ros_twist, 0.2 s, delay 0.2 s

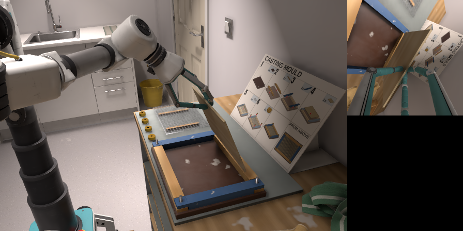R 596 -345 1096, 67 1 -74, 74 0 67, 1, tips 0 -12 197, 4 1 199, -4 1 199. Base. Camera 315 -1049 1459, 21 86 -47, 96 -27 -6

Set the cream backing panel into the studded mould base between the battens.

twist: {linear: {x: 0.000, y: 0.000, z: 0.000}, angular: {x: 0.00, y: 0.00, z: 0.00}}
gripper: {position: 0.015}
thumb: {thumb_x: 0.000, thumb_y: 0.000, thumb_z: 0.000}
index: {index_x: 0.000, index_y: 0.000, index_z: 0.000}
middle: {middle_x: 0.000, middle_y: 0.000, middle_z: 0.000}
cmd_vel: {linear: {x: 0.000, y: 0.000}, angular: {z: 0.00}}
